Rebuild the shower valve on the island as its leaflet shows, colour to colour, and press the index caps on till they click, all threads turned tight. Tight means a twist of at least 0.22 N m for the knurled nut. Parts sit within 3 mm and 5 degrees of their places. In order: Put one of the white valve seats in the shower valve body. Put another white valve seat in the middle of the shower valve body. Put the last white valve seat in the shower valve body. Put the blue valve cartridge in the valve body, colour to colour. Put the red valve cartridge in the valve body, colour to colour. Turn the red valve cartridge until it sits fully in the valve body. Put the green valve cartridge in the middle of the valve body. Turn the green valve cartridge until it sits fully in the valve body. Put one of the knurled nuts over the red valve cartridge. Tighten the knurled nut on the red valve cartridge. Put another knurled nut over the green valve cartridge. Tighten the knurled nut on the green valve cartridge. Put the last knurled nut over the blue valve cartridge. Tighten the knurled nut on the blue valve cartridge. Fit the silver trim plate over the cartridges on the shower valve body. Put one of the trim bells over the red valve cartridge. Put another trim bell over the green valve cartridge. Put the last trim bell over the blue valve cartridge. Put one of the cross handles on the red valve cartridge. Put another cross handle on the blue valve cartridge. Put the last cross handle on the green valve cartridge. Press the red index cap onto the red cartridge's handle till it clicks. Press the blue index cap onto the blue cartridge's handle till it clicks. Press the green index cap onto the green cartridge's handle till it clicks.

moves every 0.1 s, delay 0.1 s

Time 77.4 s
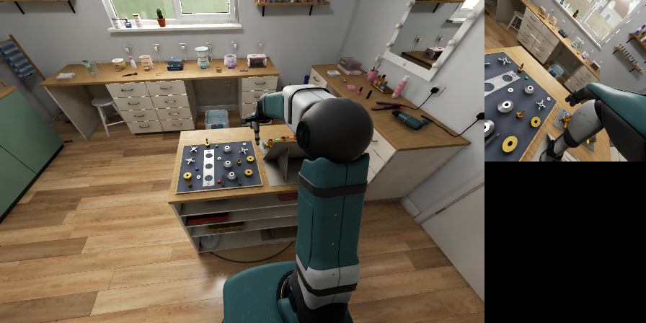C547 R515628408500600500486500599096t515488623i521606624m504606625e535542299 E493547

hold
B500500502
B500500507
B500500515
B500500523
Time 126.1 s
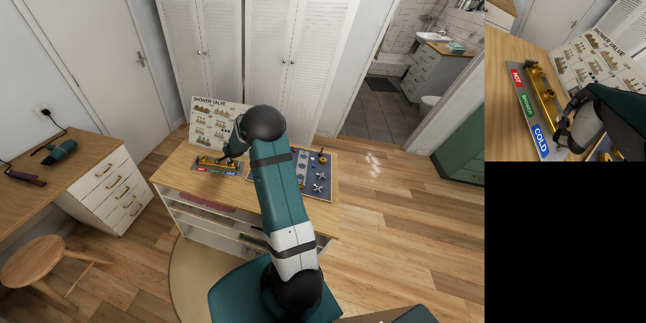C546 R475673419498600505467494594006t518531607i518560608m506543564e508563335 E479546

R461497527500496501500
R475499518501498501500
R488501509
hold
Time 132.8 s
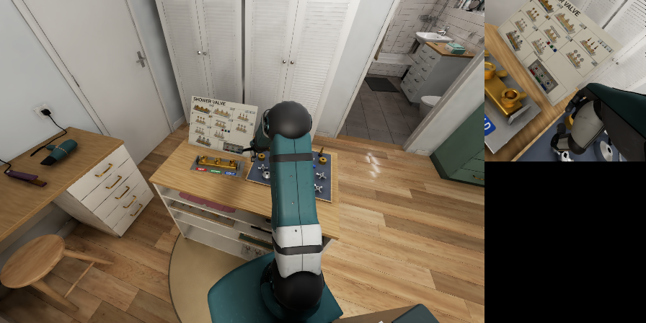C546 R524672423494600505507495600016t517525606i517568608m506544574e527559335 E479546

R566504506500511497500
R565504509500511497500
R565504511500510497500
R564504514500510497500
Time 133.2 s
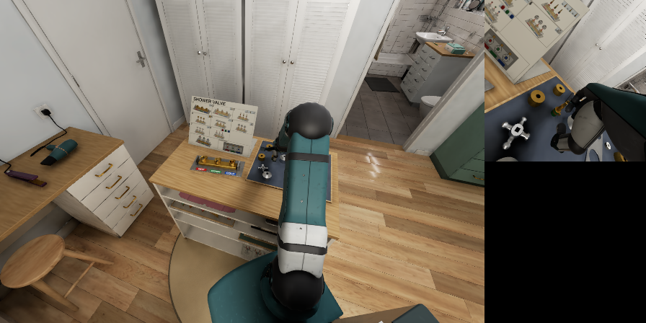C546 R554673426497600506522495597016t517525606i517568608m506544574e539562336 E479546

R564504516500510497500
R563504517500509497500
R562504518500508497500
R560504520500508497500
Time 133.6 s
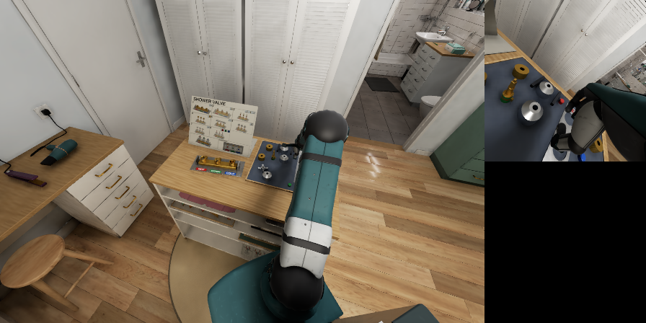C546 R580674432500600506533494594016t517525606i517568608m506544574e551569340 E479546

R556504520500507497500
R544503517500505497500
R529502514500504498500
R512502510
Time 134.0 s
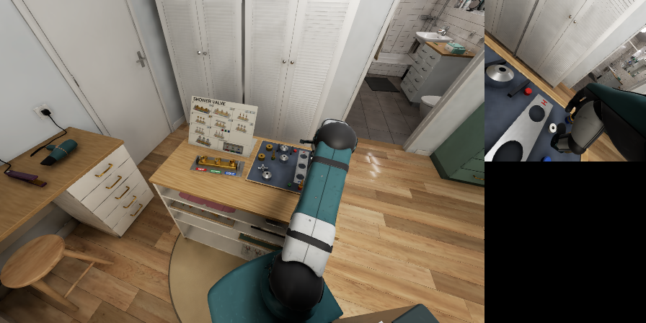C546 R602674437503600505540494592016t517525606i517568608m506544574e560579342 E479546

R500502507
hold
hold
hold
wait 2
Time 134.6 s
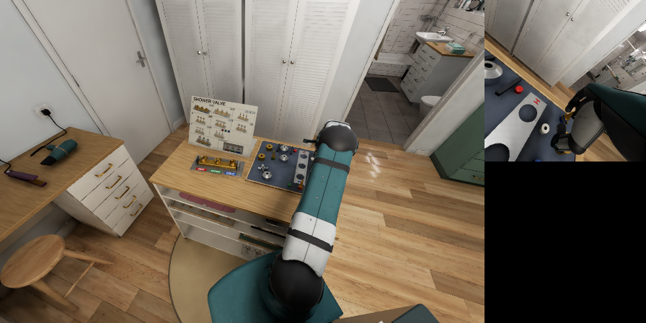C546 R604675437503600506540493591016t517525606i517568608m506544574e561580343 E479546

R492513506
R492524506
R492532506
R492533506
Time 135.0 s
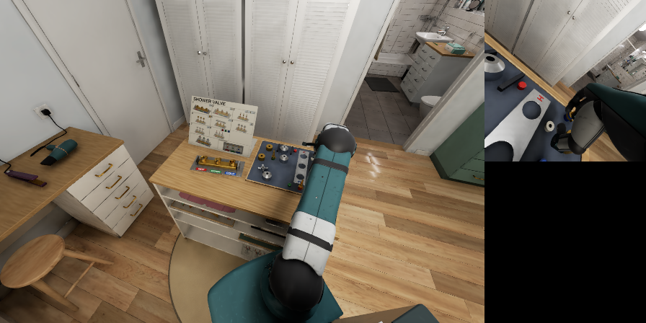C546 R604683437503600506540493591016t517525606i517568608m506544574e562585345 E479546

R492528505
R493520505
R493511506
hold
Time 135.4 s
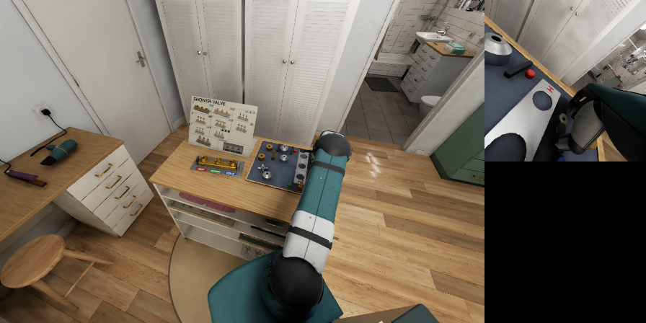C546 R604691438503600506540493591016t517525606i517568608m506544574e563590347 E479546

hold
R493501505
Rt500505500i500495500
hold
Ri500495500
Rt500502500i500495500
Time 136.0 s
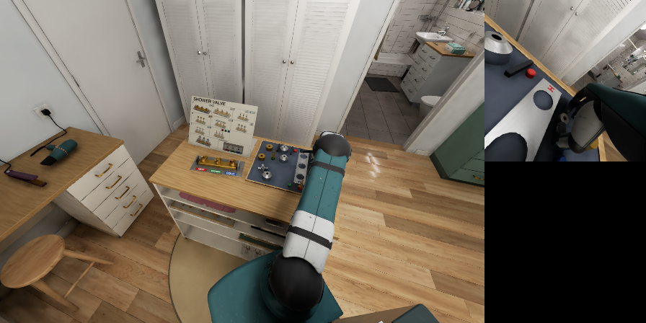C546 R604691438503600506540493591010t517529606i518564608m506544574e563590347 E479546

Ri500495500
Rt500502500i500495500
Rt500499499i500499499
Rt500502498i500498498m500500498
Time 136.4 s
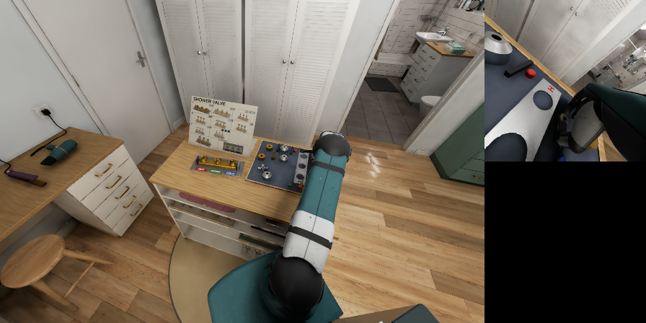C546 R604691438503600506540493591007t517530607i518561609m506544574e563590347 E479546

R493500505m500500497
R492489505t501504499i501497499m500500497
R488478504499500499500i501496498m500500497
R470474498499498499500t500501500i501497499m500500497
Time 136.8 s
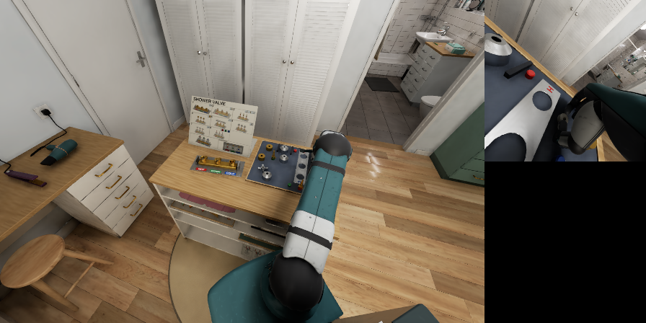C546 R603688437503600506540493591007t518531606i518561608m506544571e561586345 E479546

R450477491499495499500i500497499m500500497
R437485487499493499500
R431493485499492500500
R428498485499492500500t500501499m500500499
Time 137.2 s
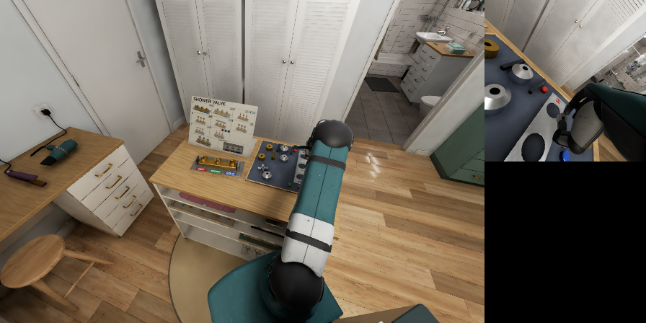C546 R584679431503600506531493595006t518531606i518560608m506544568e552571341 E479546

R427498486499491500500t500502499i501497499
R426498489499490500500i501496498m500500498
R425498492499489500500t500503498m500500497
R424498495499489500500
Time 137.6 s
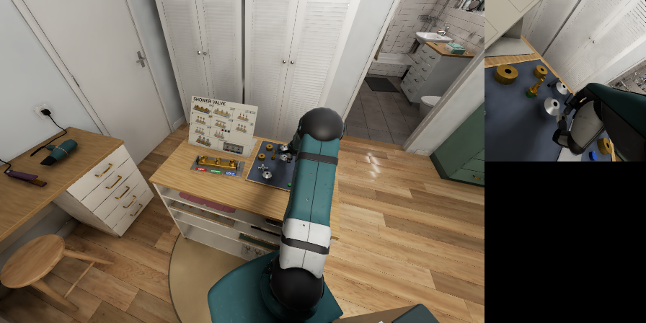C546 R553677423502600507515493599006t518531607i518560608m506544565e540563337 E479546

R424497497500488500500t500504498i501494498m500501498
R424497499500488500500
R424497501499488500500
R424498502499487500500
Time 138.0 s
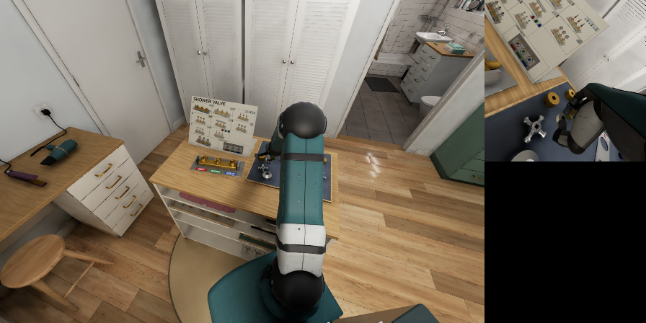C546 R527675421501600507499493600006t518532607i518560609m506545564e528560336 E479546

R424498504500487500500
R427497505500488500500
R432497506500489501500
R444498505500492501500
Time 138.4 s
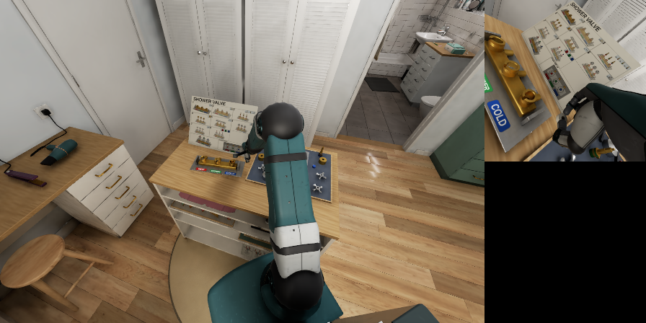C546 R498673422500600507480494598006t518532607i518560609m506545564e516562336 E479546

R459499504500494500500
R476500503500497500500t499503498i500495497m500500499
Rt499502499i500496498m500500501
R496502501t499501499m500499502
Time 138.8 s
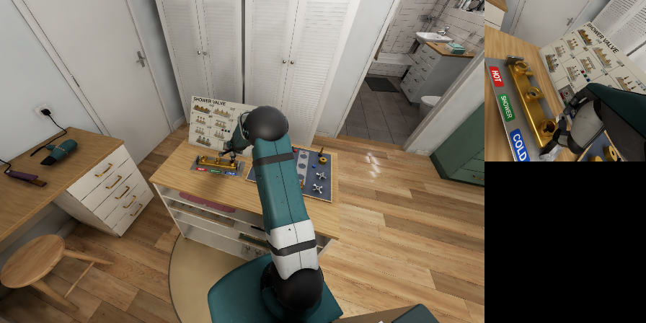C546 R485672423499600507472494596006t518532607i518560609m506545563e512563336 E479546

R497502501500500500500m500499503
Rm500499503
hold
hold
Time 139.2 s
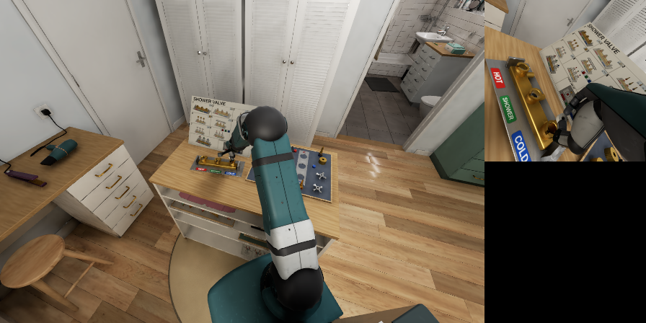C546 R484672423499600507472493596006t518531607i518560609m506544567e511563336 E479546

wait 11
R499511501496499498500
R501519500493497496500
R501519501494497496500
R500514502496499498500
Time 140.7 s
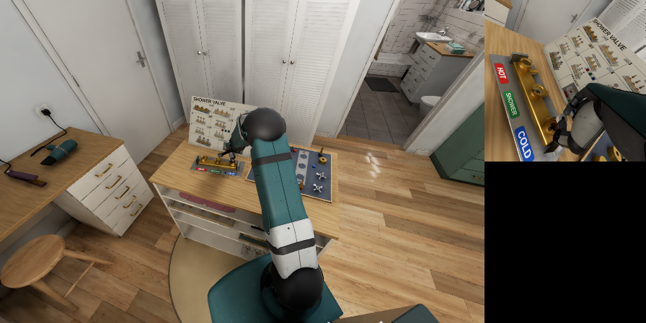C546 R485677422503600500470501595006t518531607i518560609m506544567e511567339 E479546

R499510501
R499509502500500499500
hold
hold
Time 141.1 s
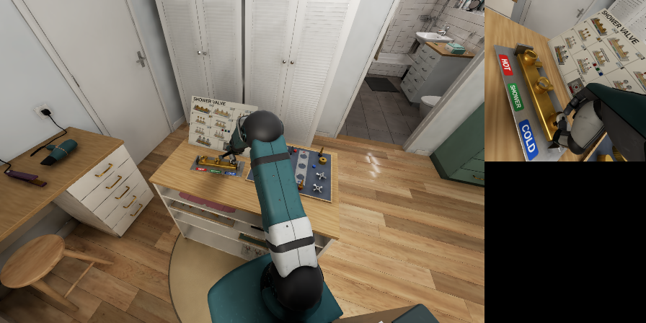C546 R486680423504600498469503595006t517531607i518560608m506544567e511568340 E479546

hold
Rt500503498i501496498
Ri501495498m500501499
Rt500504498m500501498
hold
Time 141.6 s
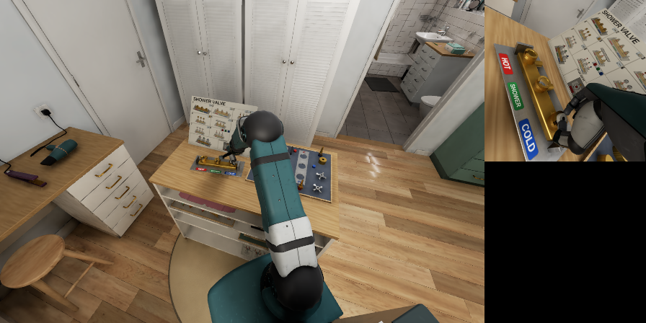C546 R486680423504600498469503595006t517531607i518560608m506544566e511568340 E479546

Ri501495497m500500498
Rm500500498
hold
hold
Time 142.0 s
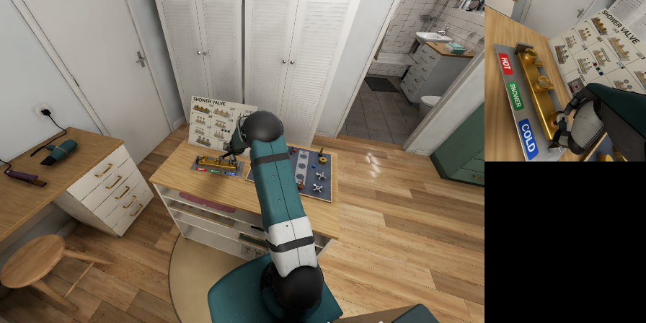C546 R486680423504600498469503595006t517531607i518560608m506545564e511568340 E479546

R497498501
R497494501
R498492502i501496498
R499491502t500502498i500497499m500500501
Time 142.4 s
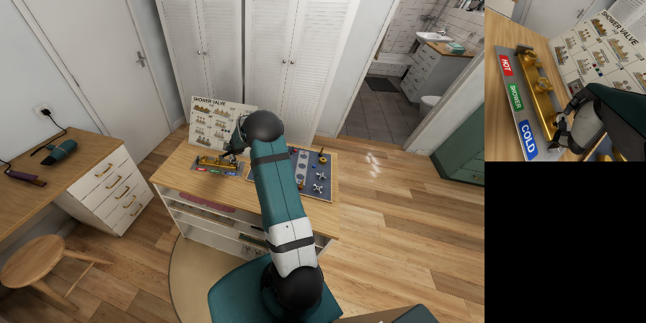C546 R485678422504600498469503595006t517531607i518560608m506545563e511567339 E479546

Rm500500502
R498500502m500499503
hold
hold
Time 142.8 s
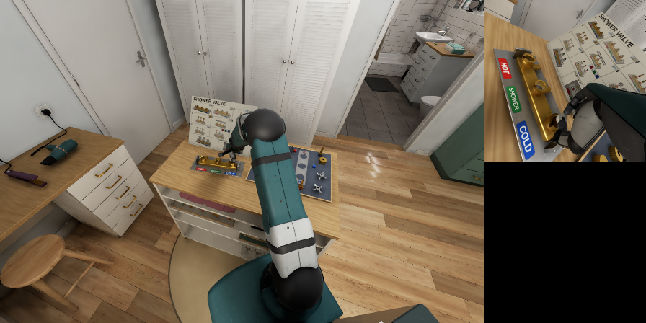C546 R486676423504600498469503595006t517531607i518560608m506544566e511566339 E479546

hold
Rm500500501
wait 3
R497504501498496497500
R497507501497492494500
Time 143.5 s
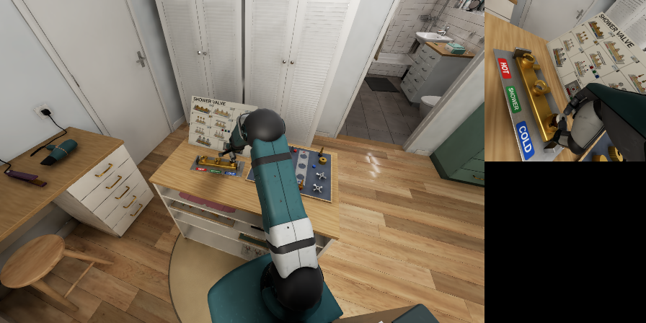C546 R485677422506600497467504594006t517531607i518560608m506544567e511566339 E479546

R497508502498492494500
R498507502498494495500
R498507502
R498509502
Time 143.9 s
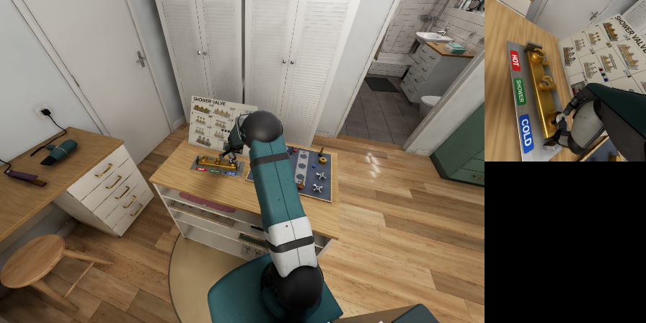C546 R486679422513599495459510591006t517531607i518560608m506544567e510569340 E479546

R498506502500500500500
hold
hold
R498502502
